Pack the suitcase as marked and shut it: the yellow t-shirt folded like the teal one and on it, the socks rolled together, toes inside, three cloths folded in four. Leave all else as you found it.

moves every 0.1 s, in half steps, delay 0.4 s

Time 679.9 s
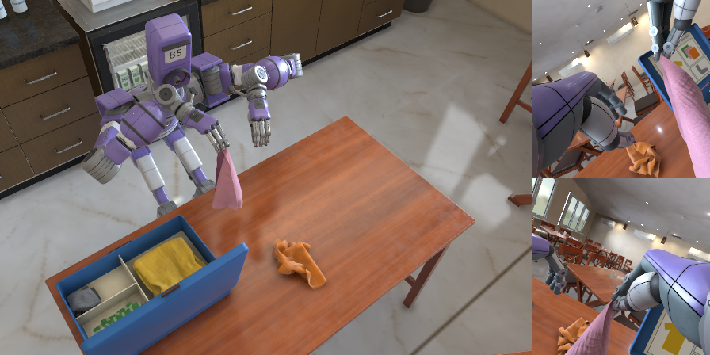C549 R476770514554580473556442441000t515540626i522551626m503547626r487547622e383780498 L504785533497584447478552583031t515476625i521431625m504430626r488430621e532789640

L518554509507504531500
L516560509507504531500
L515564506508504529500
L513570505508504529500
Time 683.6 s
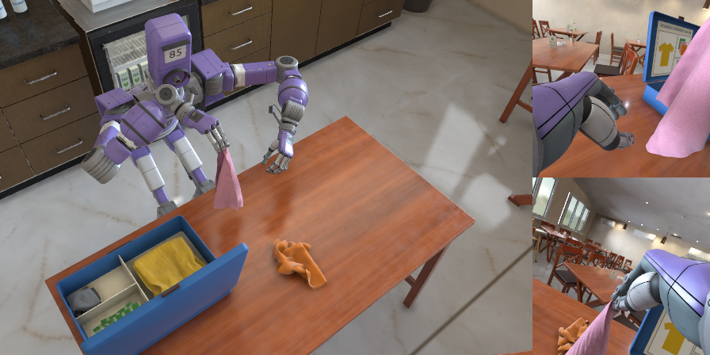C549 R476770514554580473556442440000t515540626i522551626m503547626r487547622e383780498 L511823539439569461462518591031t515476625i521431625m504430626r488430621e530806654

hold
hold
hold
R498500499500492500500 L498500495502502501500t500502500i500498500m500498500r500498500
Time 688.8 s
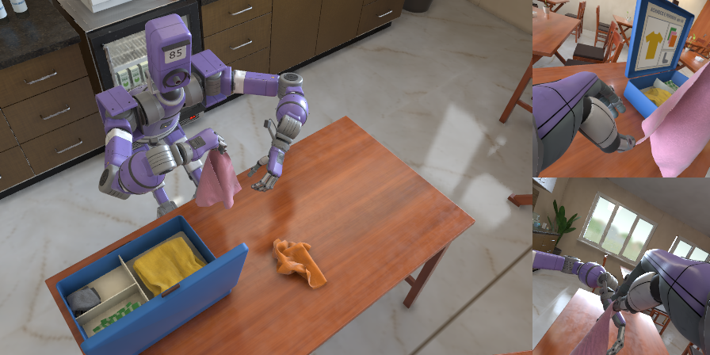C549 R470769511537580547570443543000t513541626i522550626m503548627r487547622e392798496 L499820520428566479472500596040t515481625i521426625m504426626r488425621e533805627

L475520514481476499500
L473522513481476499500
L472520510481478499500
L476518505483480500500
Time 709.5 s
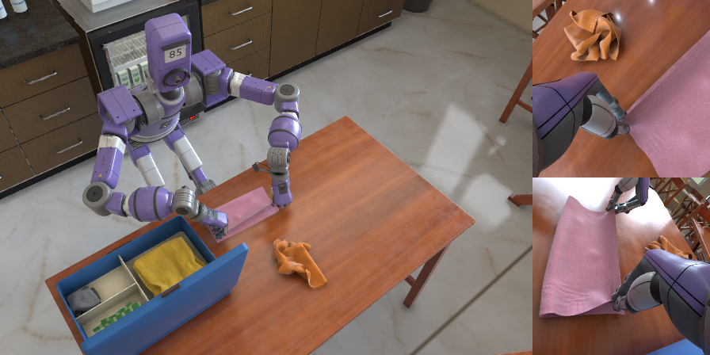C549 R468862494497600499599503510000t514541626i522551626m503549627r487547622e373824498 L520862526487594532466466587000t514459625i522450625m504455624r488453621e529803607

R501506498
hold
hold
hold
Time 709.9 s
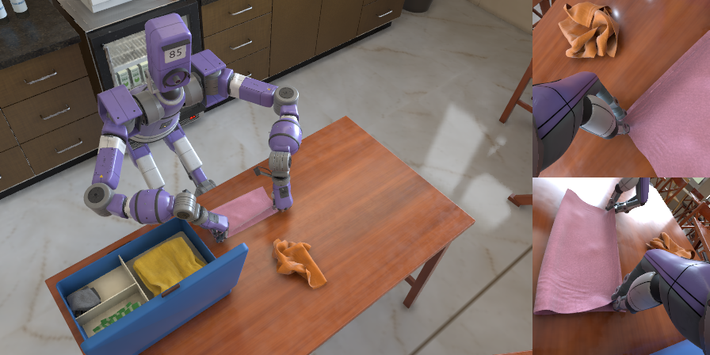C549 R469865493497600499599503510000t514541626i522551626m503549627r487547622e373825498 L521866526486593535466463586000t514459625i522450625m504455624r488453621e528805604

R497498501t502513496i499492497m502496497r500501500 L501500498t502488496i499507497m500499499r500498500
R496498500t502503498i499501499m501505499r500508501 L501498496t501498498i499498500m500492501r499492501
R494500498t502491499i499511501m501512500r500513501 L502498494t501509499i499488500m500487501r500485501
R494500500t501487499i499514500m500514499r500516500 L502498494t501512500i499489500m500486502r500481502
R494498500t502485499i499516500m500513499 L502498494t502513500i500484499m500486500r500488500
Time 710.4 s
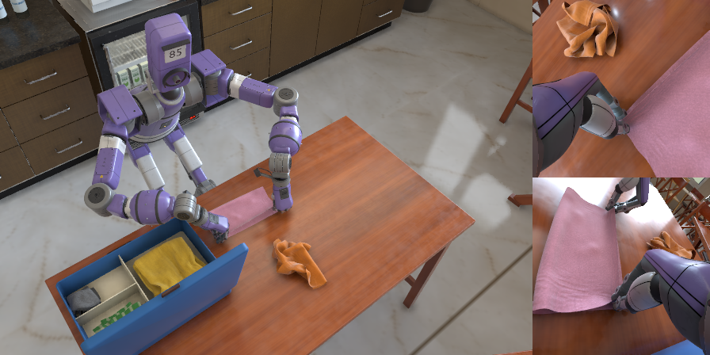C549 R469866493497600499599503510000t514541626i522551626m503549627r487547622e373825498 L521866525486593535466463586000t514459625i522450625m504455624r488453621e528805604

R494496500t500492500i500507499m500507499r500507499 L502498494t501508500i500490499m500489500r500494499
R494494500 L502496494t500502500i500495500m500494500
R496492500 L502492494
R498486499t500501500i500499500 L501488496
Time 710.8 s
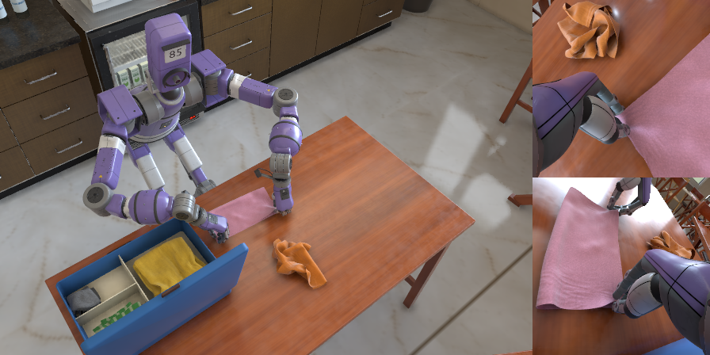C549 R467866493497600499599503510013t515533625i521561626m504561626r487561622e372825498 L521866524486593535466463586011t515468624i521441626m504442625r487437623e528805603

R498482499 L501486496i500501500
R500486500 L501490498
hold
hold
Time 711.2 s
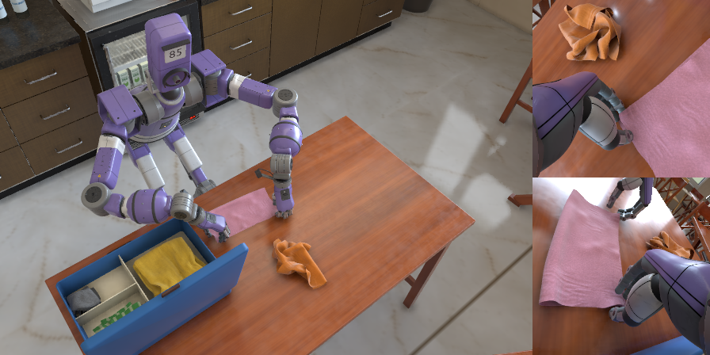C549 R466864493497600499599503510024t515528625i521566625m504566625r487566621e371824498 L522864523486593535466463586023t515472624i521434625m504434625r487434622e527804602

hold
R501482503502496501500t500494500i500505500m500505500r500506500 L502484501494502498500t500506500i500494500m500495500r500494500e504484510
R503464503502492501500t500489500i500511500m500511500r500511500 L505468504487504495500t500509500i500491500m500491500r500491500e510478523
R507456509500488500500t500488500i500512500m500512500r500511500 L507456509483508493500m500492500e514484540
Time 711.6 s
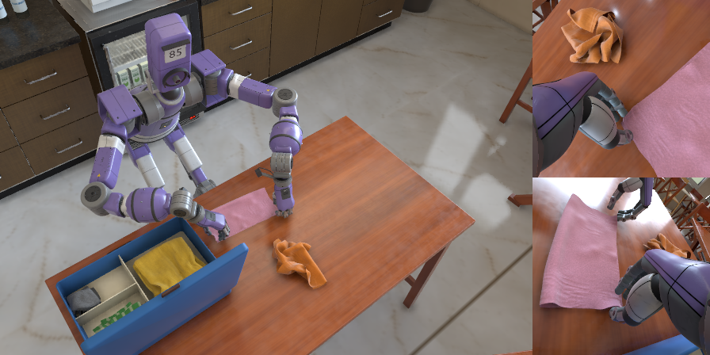C549 R466862493497600499599503510023t515528624i521565625m504566625r487566621e371823498 L522863523486593535466463586022t515472624i521435625m504434625r487434622e527804602

R510460513500486500500r500508500 L510452513481510494500e515490547
R514468519501484498500 L514452519480514496500e516492556
R518476525501484498500t500498500e521488496 L518454525479520498500e512492561
R522480531501484498500e525488497 L520458530481522499500
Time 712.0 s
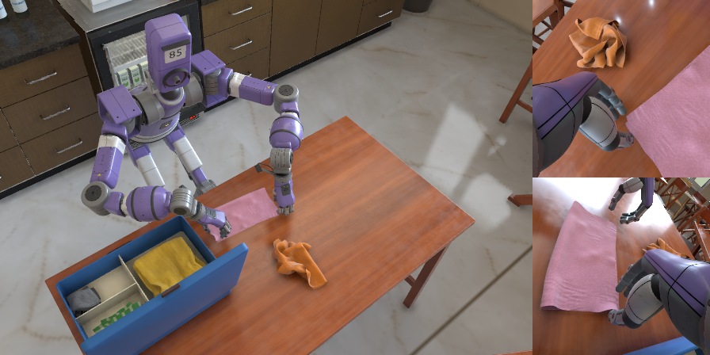C549 R467857493497600500599503514036t515521625i521572625m504573625r487573621e372822497 L523858523489595529467469589035t515478624i521428625m504428625r487428622e528801605

R526484536501482498500 L523458535482520497500
R528488542501482498500 L527460541482520497500
R533488546501484498500 L529464546482520497500
R538490554501484498500 L532468554481520499500
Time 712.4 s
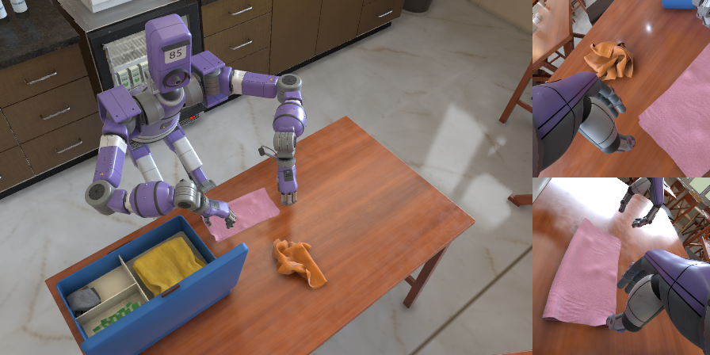C549 R471850499498600500596502527048t515515624i521578625m504579625r487579621e378819496 L527847528496599513480486597040t515481624i521426625m504425625r487425622e532799620

R540494557501484498500 L534470555483520500500
R534498548501486498500 L530476549486516498500
R523500533500490500500 L521486534490512498500
R512500518 L511494520
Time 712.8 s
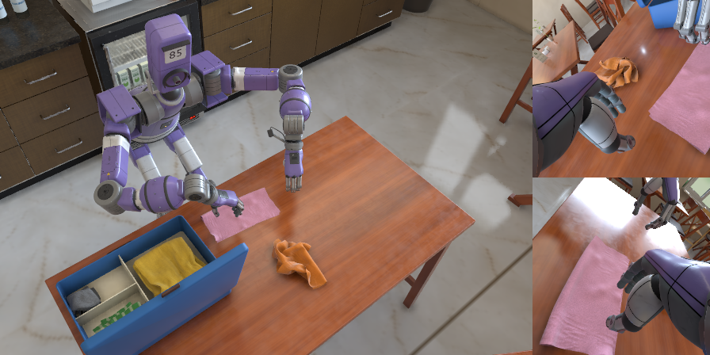C549 R477848508499600500593501538048t515515624i521578625m504579625r487579621e384819497 L532840536499600501493499600040t515481624i521426625m504425625r487425622e533799631

L504498506
R500500500
hold
R500502500t500499500i500501500m500501500r500501500
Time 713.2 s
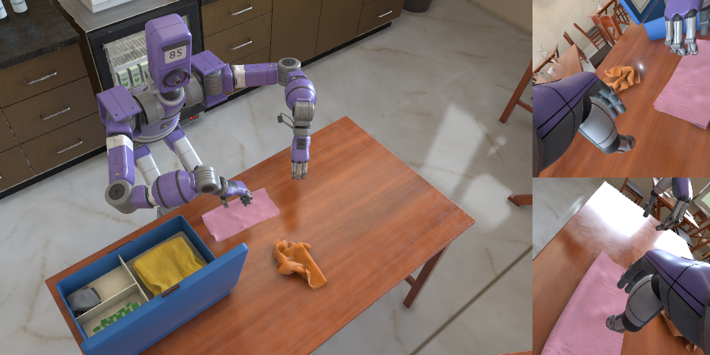C549 R483847517499600500589501546048t515515625i521578625m504579625r487579621e393819498 L538835545500600491505509600040t515481624i521426625m504425625r487425622e532801646

R505514504501498498500
R509528506501496498500
R512540507501494498500e507514505
R512546507501492498500
R510546506501492498500
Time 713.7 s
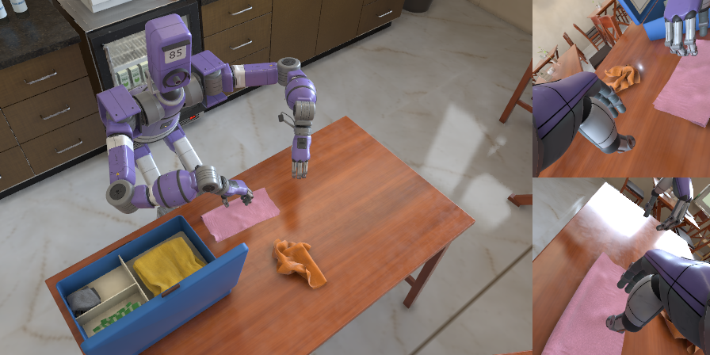C549 R484848518500600500588500547049t515515625i521579625m504579625r487579621e393820498 L538835545500600492504508600040t515481624i521426625m504425625r487425622e532801646

R506546507501494498500
R505540504500496500500
R504536501500496500500
R504528501
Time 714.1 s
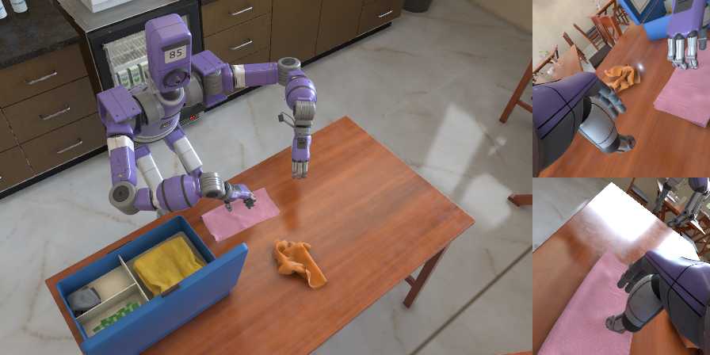C549 R486856519501600501586499551050t515515625i521579625m504579625r487580621e394823499 L538835545500600492504508600040t515481624i521426625m504425625r487425622e532801646

R501520503
R500512500
hold
R498504499
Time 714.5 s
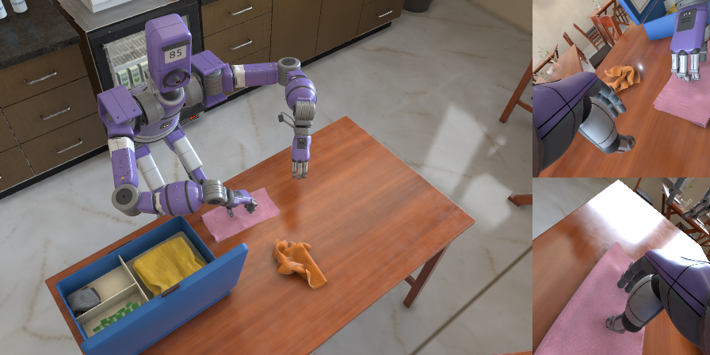C549 R487865520501600501584498554050t515515625i521579625m504579625r487580621e395828501 L538835545500600492504508600040t515481624i521426625m504425625r487425622e532801646

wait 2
Rt500505500i500495500m500495500r500495500
hold
Ri500495500m500495500r500495500
Rt500505500i500495500m500495500r500495500
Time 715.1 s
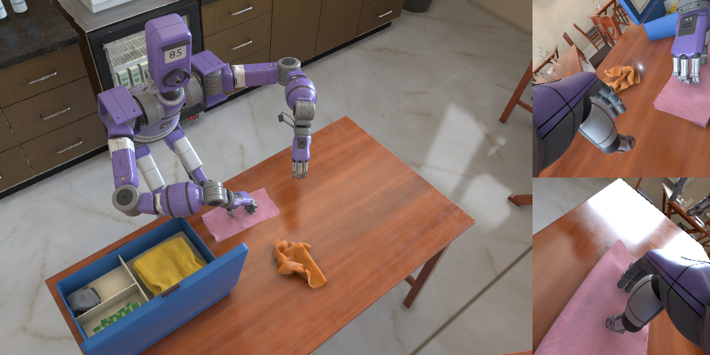C549 R487867520501600501584498554050t515515624i521579625m504579625r487580621e395829501 L538835545500600492504508600040t515481624i521426625m504425625r487425622e532801646

Ri500495500m500495500r500495500
Rt500505500i500495500m500495500r500495500
Rt500505500i500495500m500495500r500495500
Rt500505500i500495500m500495500r500495500
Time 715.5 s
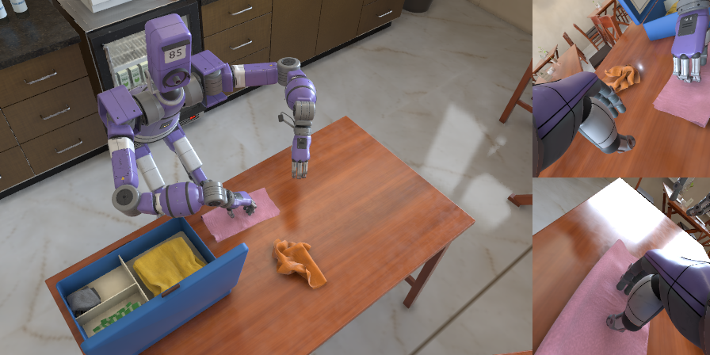C549 R487867520501600501584498554042t515517624i521574625m504574625r487574621e395829501 L538835545500600492504508600040t515481624i521426625m504425625r487425622e532801646

Rt500506500i500495500m500495500r500495500
Rt500506500i500495500m500494500r500495500
Rt500506500i500495500m500494500r500495500
Rt500507500i500495500m500494500r500495500
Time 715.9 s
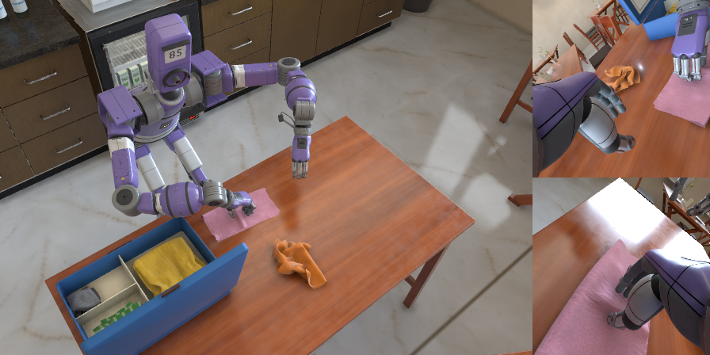C549 R487866520501600501584499554032t515521625i521567625m504567626r487567621e395829501 L538835545500600492504508600040t515481624i521426625m504425625r487425622e532801646

Rt500507500i500494500m500494500r500495500
R500506500t500507500i500494500m500494500r500495500
Rt500508500i500494500m500494500r500495500
Rt500508499i500494499m500494499r500495500
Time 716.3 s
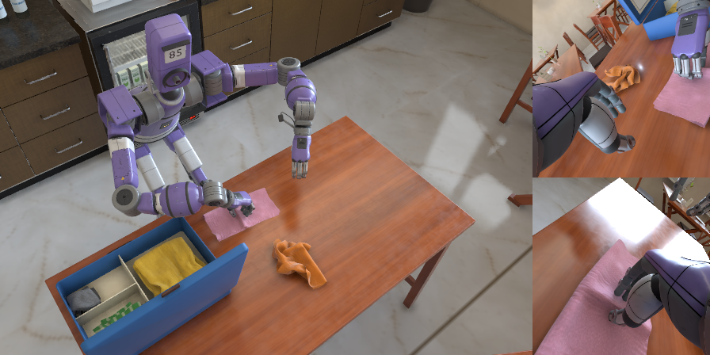C549 R487866520501600501584498554020t515525625i521561626m504560626r487561621e395829501 L538835545500600492504508600040t515481624i521426625m504425625r487425622e532801646

Rt500509499i500494499m500494499r500495500
Rt501503499i500494499m500494499r500495500
Rm500495500r500495500
Ri500495499m500495500r500495500
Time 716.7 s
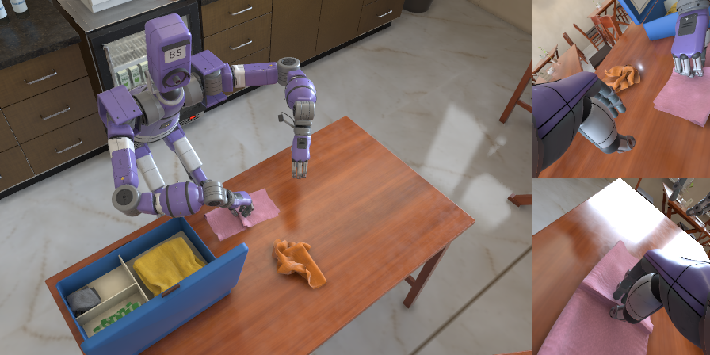C549 R487866520502600501584498554007t514532625i521554626m504554626r487555622e395829501 L538835545500600492504508600040t515481624i521426625m504425625r487425622e532801646

Rt501506499i500499499m500499499
Rt501511497i499497498m501499498
Rt501516496i499494498m501498498
hold
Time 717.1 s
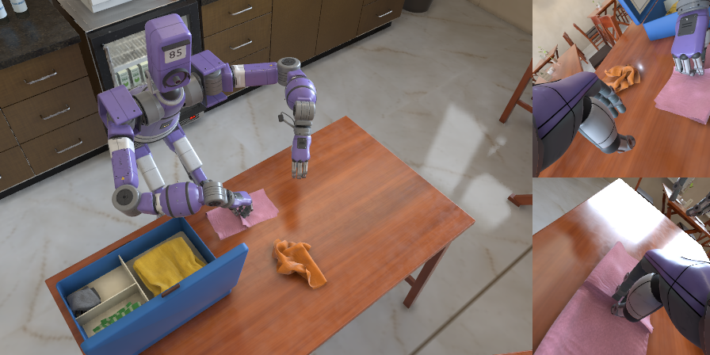C549 R487866520502600501584498554001t515533625i521550625m504548626r487549622e395829501 L538835545500600492504508600040t515481624i521426625m504425625r487425622e532801646

hold
Rt501514496
Ri499492497m500495498
hold
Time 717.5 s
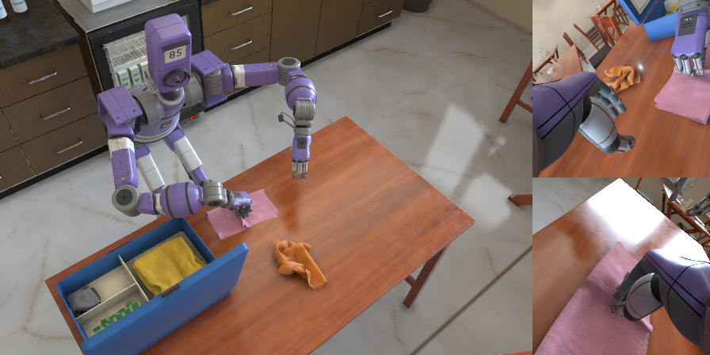C549 R487866520502600501584498554000t515536625i521552626m504550626r487547622e395829501 L538835545500600492504508600040t515481624i521426625m504425625r487425622e532801646

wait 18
R500502500
R500498500
R500490500499498502500
R500482500
R500476500i500491497
R500474500499498502500t502514495
R500472500
